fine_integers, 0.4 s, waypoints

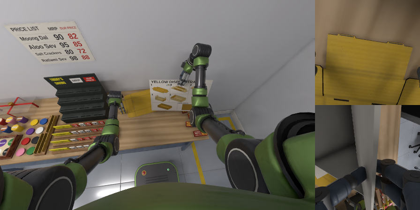R 619 -227 314, -34 38 -86, -92 8 39, 0, tips 0 -8 144, 12 7 145, -12 6 146. L 667 239 43, -1 1 -100, 97 25 -1, 126, tips 0 75 145, 12 -74 147, -12 -74 147. Base. Camera 105 -9 903, 52 -6 -85, -12 -99 0
61889,-22716,31367,19523,-23021,-8169,0,0,-773,14402,1151,655,14546,-1151,607,14598,66693,23851,4290,-19145,-24761,-16,12610,0,7538,14543,1152,-7431,14673,-1152,-7431,14674,0,0,0

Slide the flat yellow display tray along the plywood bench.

61846,-22738,31471,19522,-23019,-8166,0,0,942,13501,1152,-1016,13576,-1151,-1178,13615,66729,24050,3999,-19326,-24551,-128,12610,0,7576,14542,1151,-7423,14680,-1151,-7423,14681,4,13,0
